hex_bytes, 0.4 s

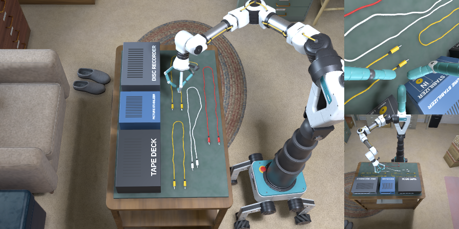R 66 1674 1110, -9 92 -38, -83 -28 -48, 21, tips 0 -17 168, 15 8 167, -15 8 167. Base. Camera 1785, 2 86 50, 100 -2 0

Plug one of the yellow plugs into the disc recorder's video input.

8487687FB89385E845E0B800800800800800800800800800800800800
